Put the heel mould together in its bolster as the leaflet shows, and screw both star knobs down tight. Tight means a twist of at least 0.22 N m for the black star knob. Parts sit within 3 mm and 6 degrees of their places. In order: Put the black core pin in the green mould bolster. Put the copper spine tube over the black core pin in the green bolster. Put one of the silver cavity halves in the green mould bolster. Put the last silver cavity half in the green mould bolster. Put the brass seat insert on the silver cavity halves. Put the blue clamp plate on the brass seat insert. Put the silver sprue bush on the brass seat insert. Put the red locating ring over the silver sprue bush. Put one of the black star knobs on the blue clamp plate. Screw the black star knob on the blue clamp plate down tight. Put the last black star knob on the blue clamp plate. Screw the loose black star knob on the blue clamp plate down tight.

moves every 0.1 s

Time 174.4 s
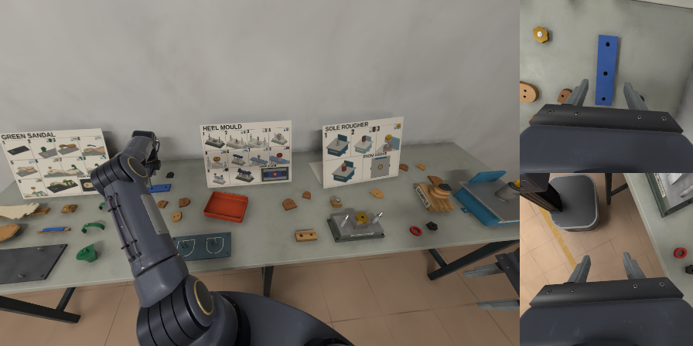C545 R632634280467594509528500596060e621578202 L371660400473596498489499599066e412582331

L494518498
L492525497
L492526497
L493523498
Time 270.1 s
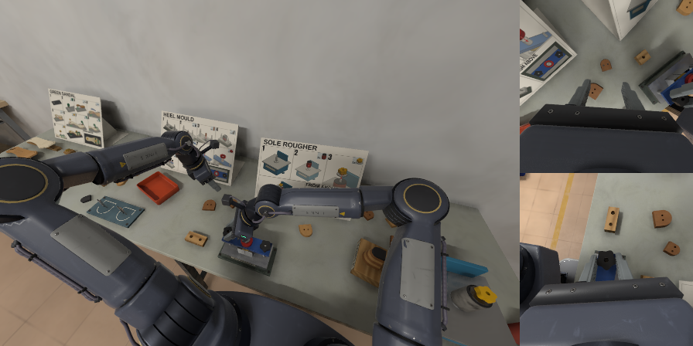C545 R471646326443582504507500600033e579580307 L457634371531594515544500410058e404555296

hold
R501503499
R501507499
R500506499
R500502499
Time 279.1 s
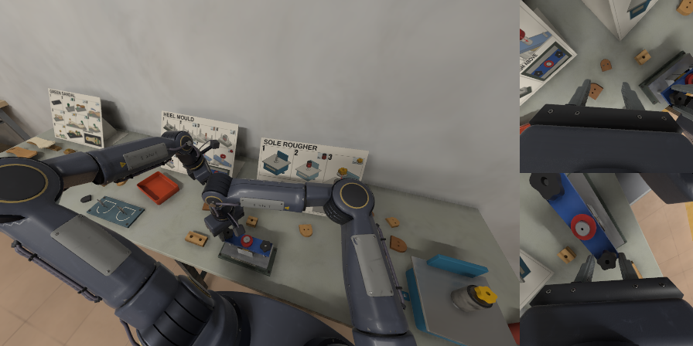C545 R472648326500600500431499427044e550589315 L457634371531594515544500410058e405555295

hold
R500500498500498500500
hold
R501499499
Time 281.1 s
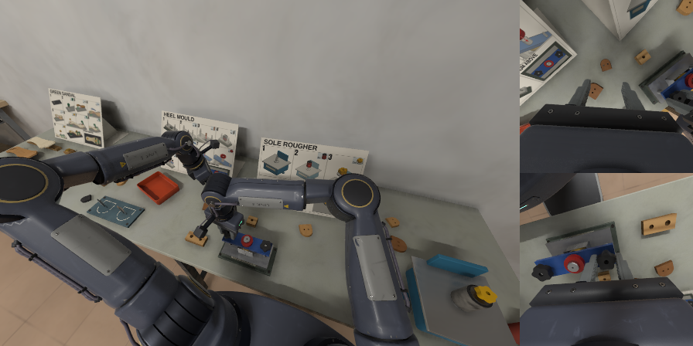C545 R472648326499600500417500555033e549581312 L457634371531594515544500410058e405555296

R502500500500554499500
R502500500500555499500
R502500500500554499500e497491495
R502500499500554499500
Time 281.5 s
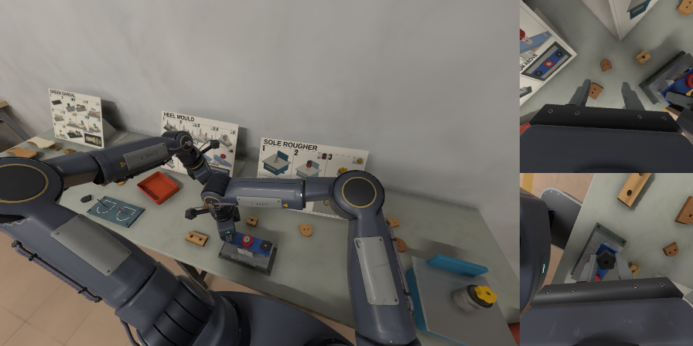C545 R472648326499600500481500598033e547576310 L457634371531594515544500410058e405555296

R502500499500554499500
R502500499500555500500
R502500499500553500500
R502500499500555500500
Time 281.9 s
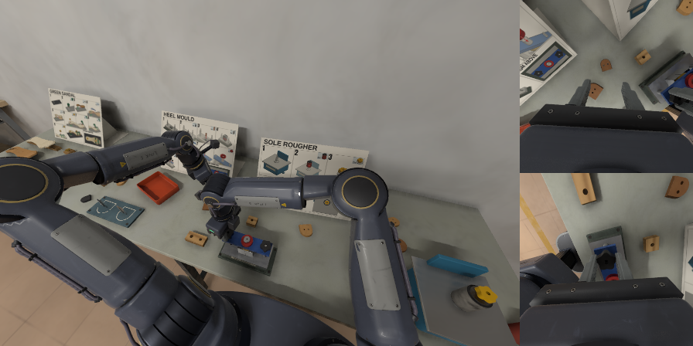C545 R472648326500600500556500583033e546571307 L457634371531594515544500410058e405555296

R502500499500554500500
R502500499499555500500
R502500499500553500500
R502500499500555500500
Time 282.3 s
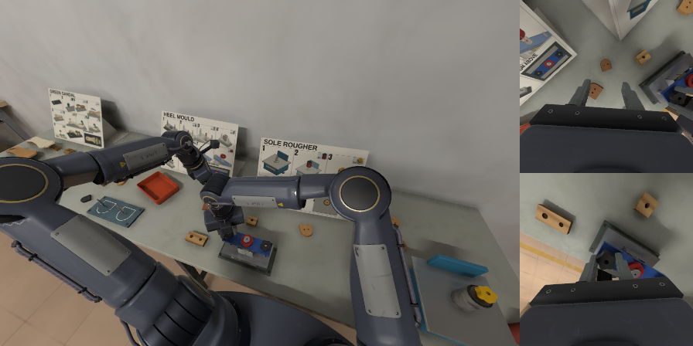C545 R472648326500600500598500518033e543565303 L457634371531594515544500410058e405555296

R502500499500554500500
R502500499500554500500
R502499499500553500500
R501499499500554500500
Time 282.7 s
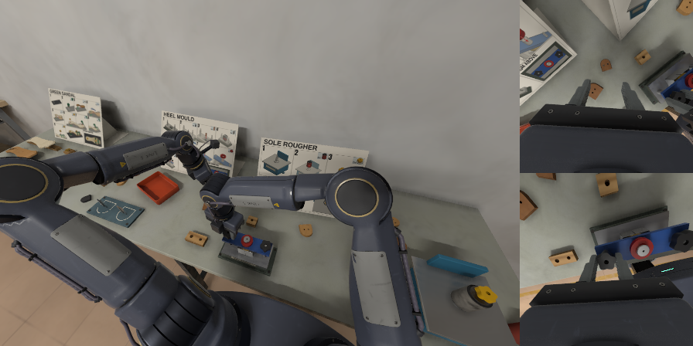C545 R472648326500600500582500443033e539561299 L457634371531594515544500410058e405555296

R501499499500555500500
R501499499500554500500
R501499499500550500500
R501499499501532500500
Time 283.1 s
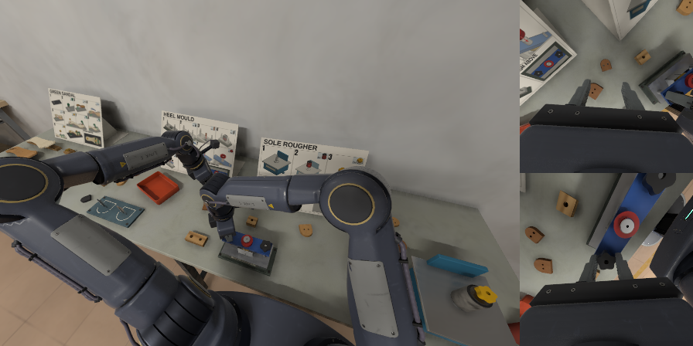C545 R472648326500600499526499403033e535557294 L457634371531594515544500410058e405555296

hold
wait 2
R501499499500500500514
R501499499500500500511
hold
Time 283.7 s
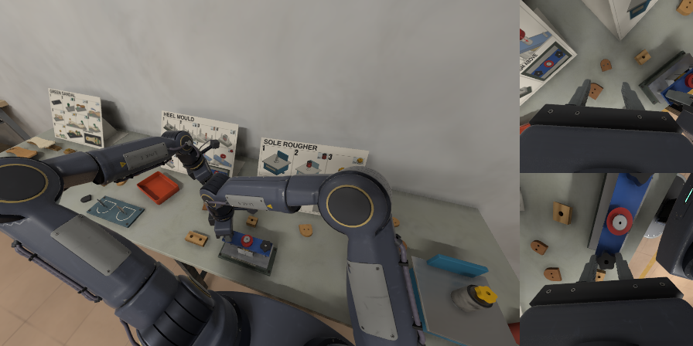C545 R472648326500600499508499400033e535556293 L457634371531594515544500410058e405555296

hold
hold
hold
R500500499501488500500
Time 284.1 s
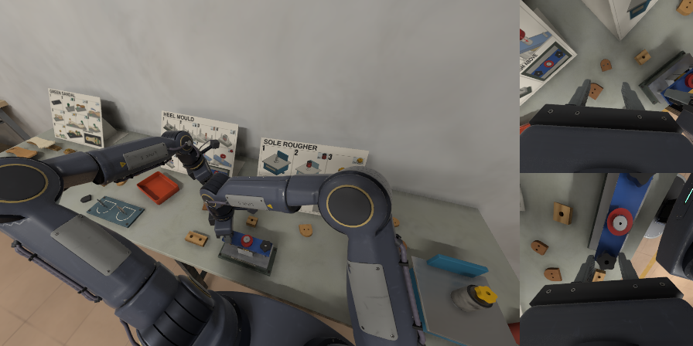C545 R472648326500600500509500400044e535556293 L457634371531594515544500410058e405555296

R500500499500466500500
R501500499500451500500
R501499499500447500500
R501499498500445500500
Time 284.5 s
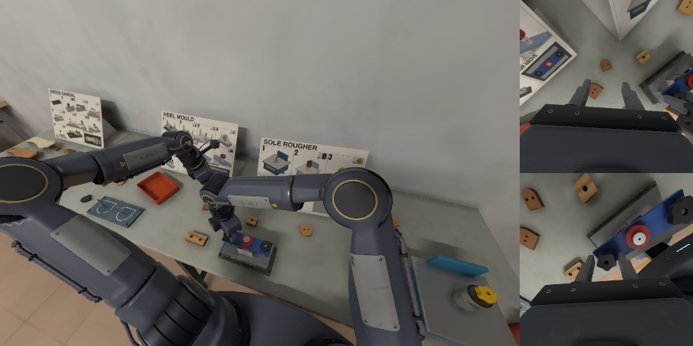C545 R472648326500600500572500431044e538559297 L457634371531594515544500410058e405555296

R501499498500445500500
R501500499500446500500
R501500499500445500500
R500500499500446500500
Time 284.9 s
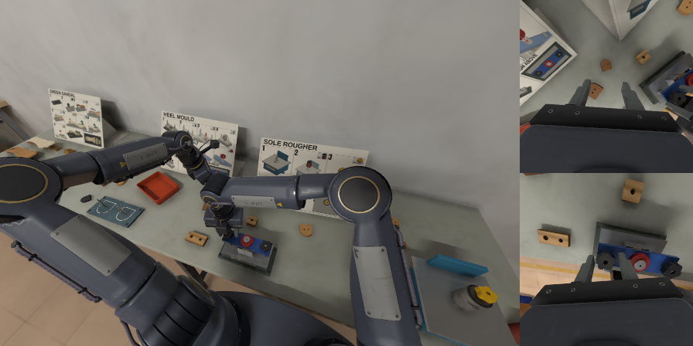C545 R472648326500600500600500503044e542564302 L457634371531594515544500410058e405555296

R500499498500446500500
R500499499500445500500
R501500499500445500500
R501500499500446500500
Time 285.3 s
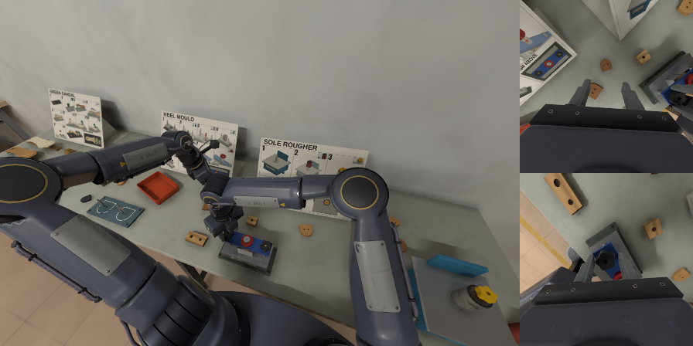C545 R472648326500600500566500575044e545570306 L457634371531594515544500410058e405555296

R501499498500447500500
R501499499500447500500
R500500499499445500500
R500500499499444500500
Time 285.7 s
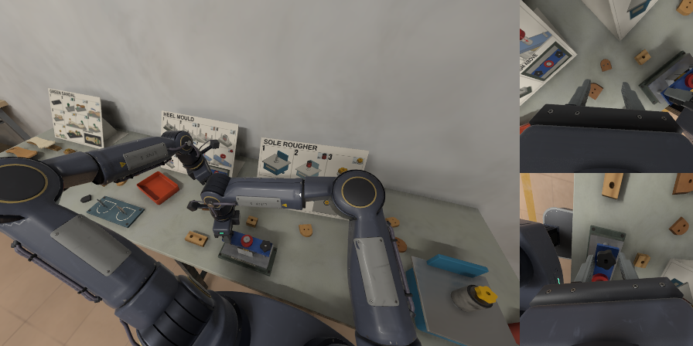C545 R472648326500600500492500600044e547575309 L457634371531594515544500410058e405555296

R500499499500445500500
R501499499500446500500
R501500498500446500500
R501499499500445500500
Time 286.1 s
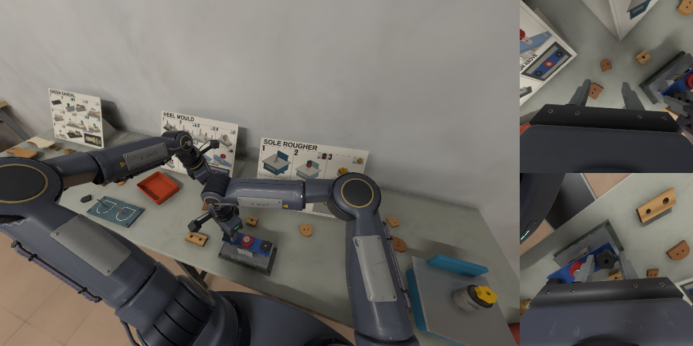C545 R472648326500600500422500563044e548580312 L457634371531594515544500410058e405555295

R501499499500446500500
R501500499500445500500
R500500498500444500500
R500499498500445500500
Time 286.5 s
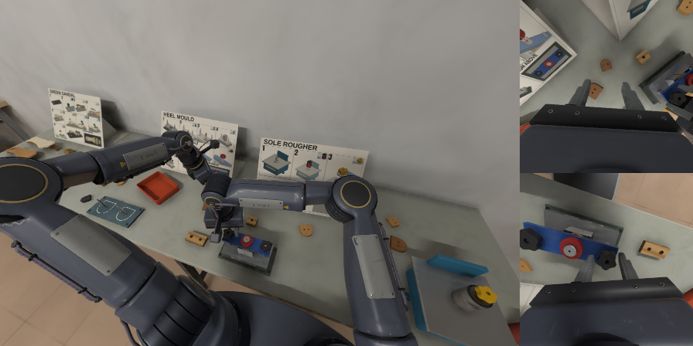C545 R472648326500600500400500497044e549585314 L457634371531594515544500410058e405555295

R501499499500446500500
R501499499500445500500e500514505
R501500499500444500500
R500500499500457500500
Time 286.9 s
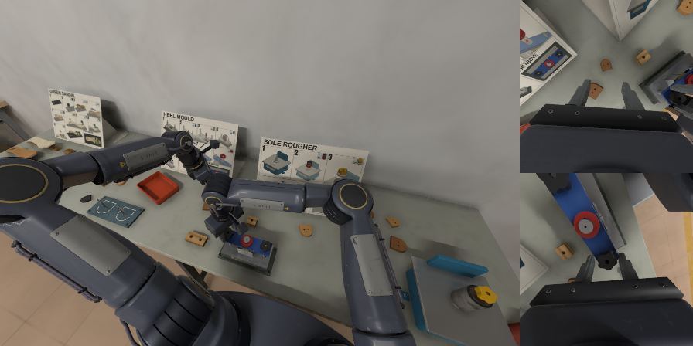C545 R472649326500600500439500421044e550590315 L457634371531594515544500410058e405555295

R500500499500478500500
hold
R501499499
hold
R501499498500500500460
R501499498500500500460
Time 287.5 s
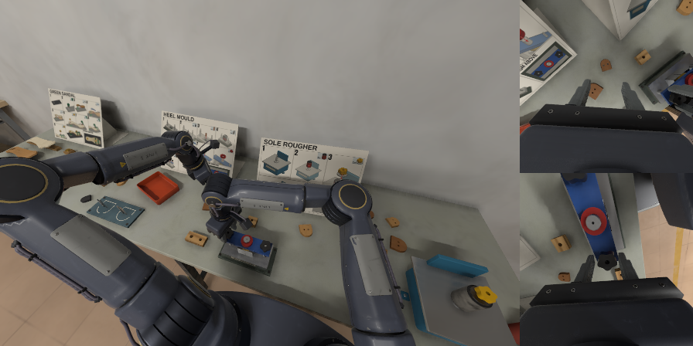C545 R472649326500600499448500415044e550590316 L457634371531594515544500410058e405555296

R500499499501500500460
R500499499501500500463
hold
hold
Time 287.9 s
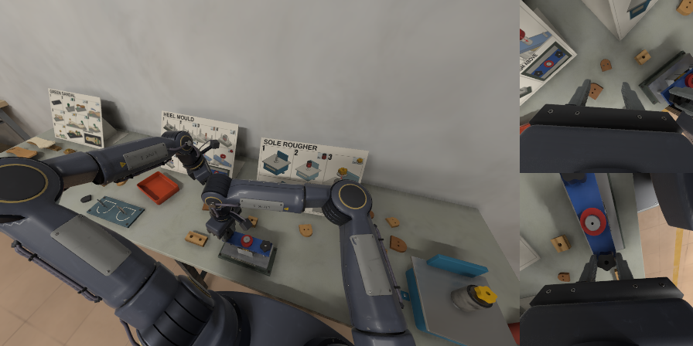C545 R472648326500600500448500415033e549590316 L457634371531594515544500410058e405555296

R501499500501512500500
R501499500501534500500
R501499500501550500500
R501499500501554500500
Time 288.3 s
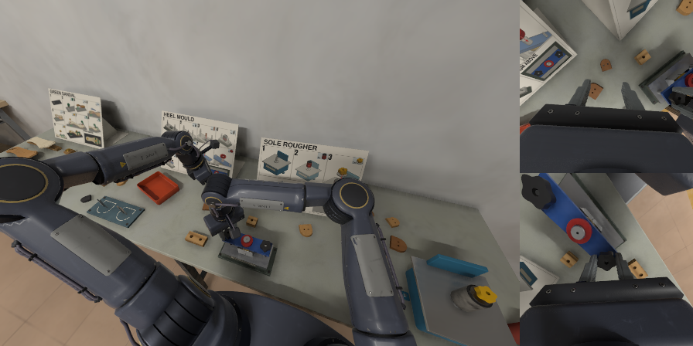C545 R472649326500600500413500451033e549588315 L457634371531594515544500410058e405555296

R501499500501555500500
R501499500500557500500e498492497
R501499500500556500500
R502499500501556499500
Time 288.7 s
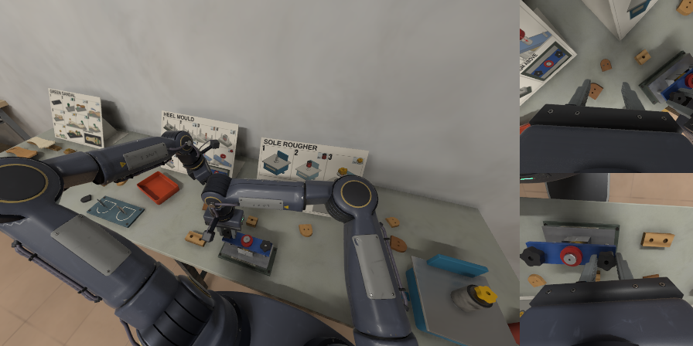C545 R472648326500600500405500530033e549584313 L457634371531594515544500410058e405555296

R502499500500555499500
R502499500500555500500
R502499500500556499500
R502499500500556499500
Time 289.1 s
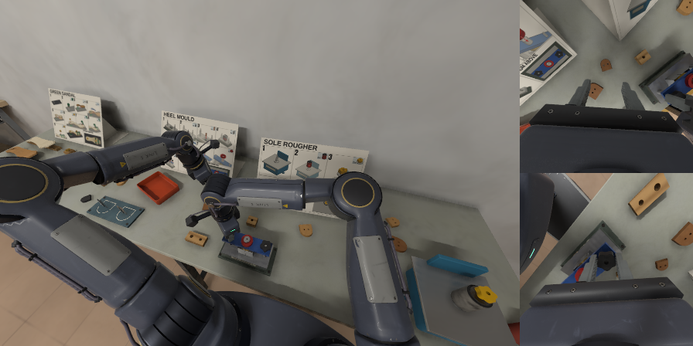C545 R472648326500600500455500589033e548579311 L457634371531594515544500410058e405555296

R502499500500555499500
R503499500500556499500
R503499499500556499500
R503499499500556499500e496490494
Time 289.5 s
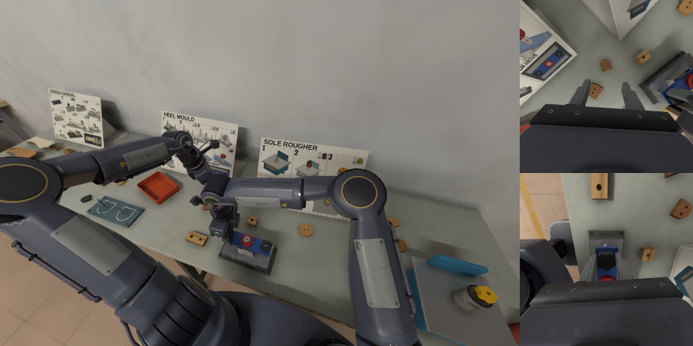C545 R472649326500600500525500597033e547573308 L457634371531594515544500410058e405555296

R503499499500555500500
R503499499500556500500
R502499499500555500500
R502499499500556500500
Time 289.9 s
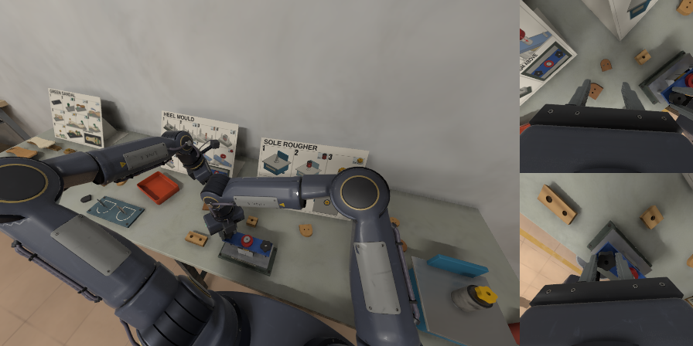C545 R472649326500600500591500541033e545568305 L457634371531594515544500410058e405555296

R502499498500556500500
R502499498500556500500
R502499498500556500500
R502499498500555500500
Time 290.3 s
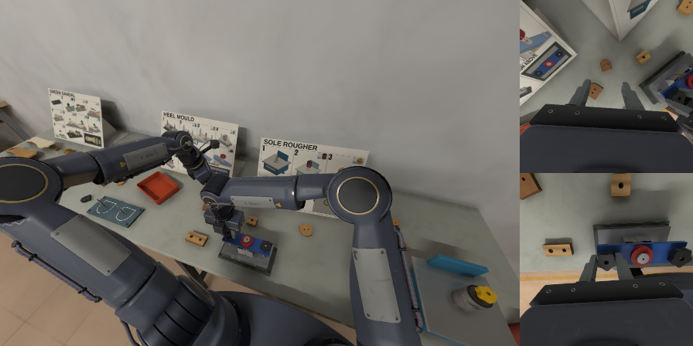C545 R472649326500600500592500461033e541563301 L457634371531594515544500410058e405555295

R501499498500555500500
R501499498500554500500
R501499499500554500500
R501499499500555500500
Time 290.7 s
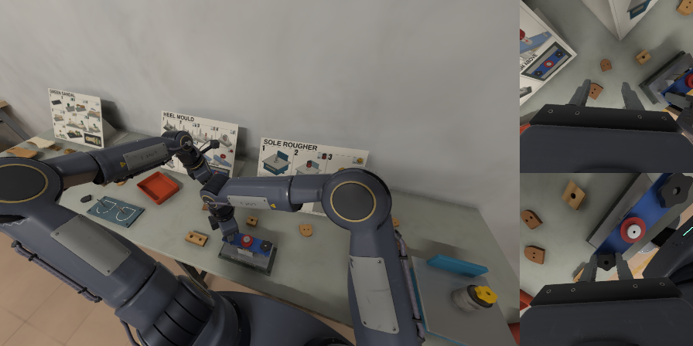C545 R472649326500600500535500406033e537559296 L457634371531594515544500410058e405555296

R501499499500542500500
R501499499500520500500
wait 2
R501499499500500500514
R501499499500500500511
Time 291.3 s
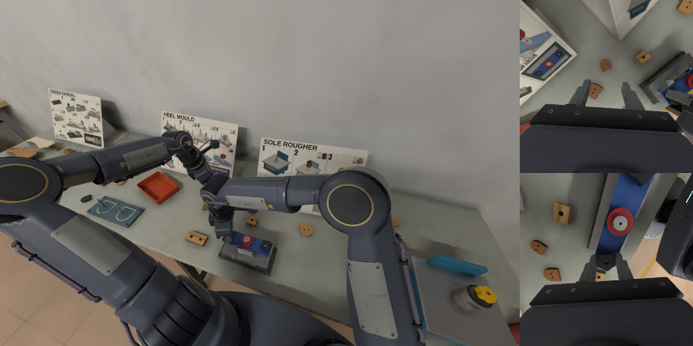C545 R472649326500600500508500400033e535557294 L457634371531594515544500410058e405555296

hold
hold
hold
hold
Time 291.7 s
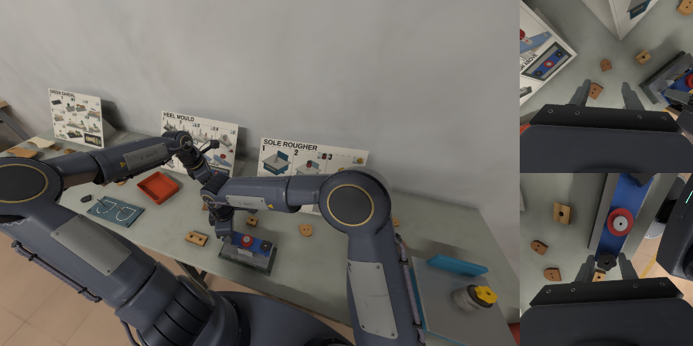C545 R472649326500600499508499400044e535557294 L457634371531594515544500410058e405555296

R500499499501497500500
R500499499500478500500
R501499499500457500500
R501500499500448500500
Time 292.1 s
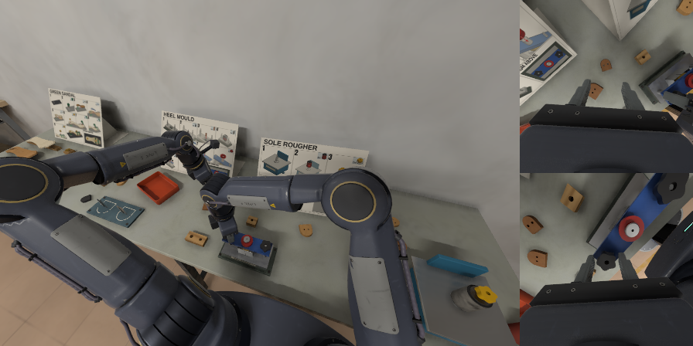C545 R472649326500600500548500412044e537558296 L457634371531594515544500410058e405555296

R500500498500446500500
R500499498500446500500
R501499499500445500500
R501499499500446500500
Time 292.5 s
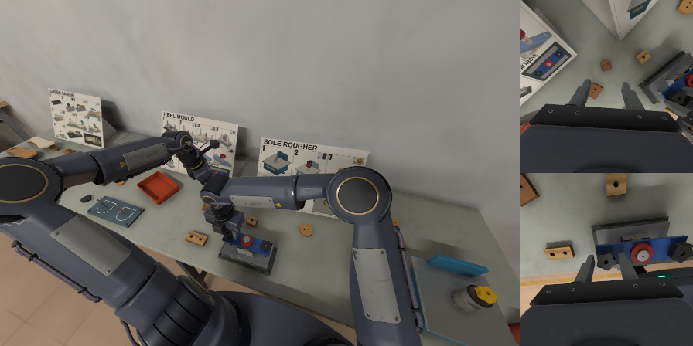C545 R472648326501600500596499474044e541563301 L457634371531594515544500410058e405555296

R501500499500446500500
R501500499500445500500
R500500499500446500500
R500499498500445500500
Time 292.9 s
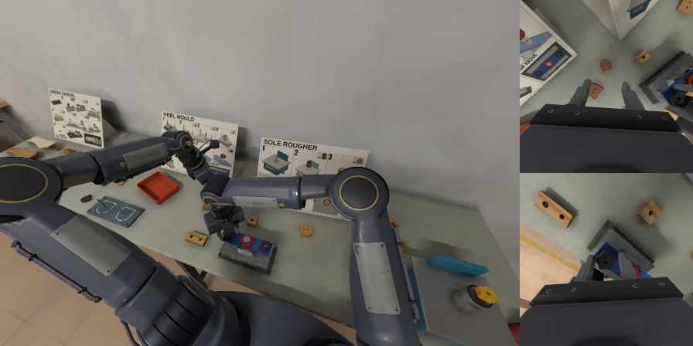C545 R472649326501600500591499542044e544568305 L457634371531594515544500410058e405555296

R501499499500445500500
R501500499500445500500
R500500499500445500500
R500499498499445500500
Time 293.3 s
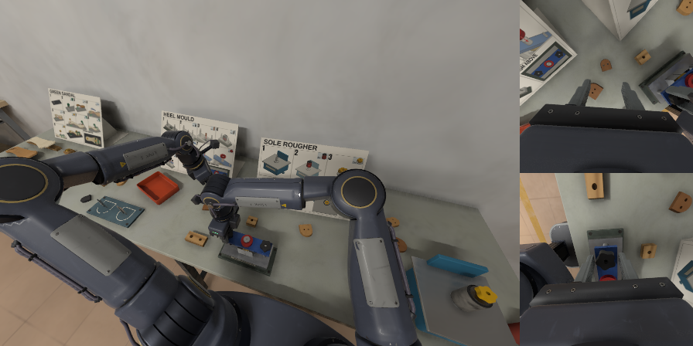C545 R472649326500600500521500598044e546574308 L457634371531594515544500410058e405555295

R501499499499446500500
R501499499500446500500
R501499499500445500500
R500500498500445500500
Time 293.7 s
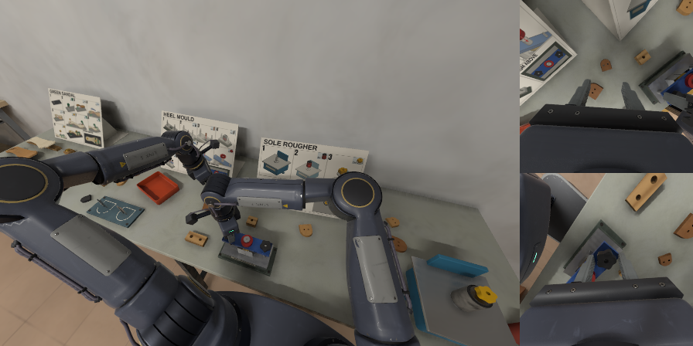C545 R472649326500600500444500583044e548579311 L457634371531594515544500410058e405555296

R500500499500445500500
R501499499500446500500
R501499499500445500500
R501500499500446500500
